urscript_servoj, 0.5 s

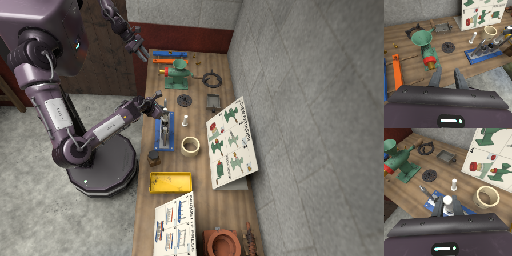R joints 34 52 -75 111 -12 -35 -116, 478 -66 200, 58 41 -71, 59 -81 1, 20. L joints 52 98 -111 135 12 -21 -117, 359 269 247, 66 -27 -71, -38 -93 0, 31. Torso joints 929. Base. Camera 481 -790 1162, 12 54 -83, 99 -3 12
servoj([0.6018, 0.9000, -1.3150, 1.9452, -0.2087, -0.6099, -2.0226]) # right
rq_move(209) # right
servoj([0.9010, 1.7108, -1.9433, 2.3566, 0.2096, -0.3630, -2.0373]) # left
rq_move(183) # left
set_torso([0.929])
set_base([0.000, 0.000, 0.0000])

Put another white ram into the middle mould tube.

servoj([0.5907, 0.8883, -1.3272, 1.9191, -0.1784, -0.5974, -2.0443]) # right
rq_move(253) # right
set_base([0.000, 0.000, 0.0004])
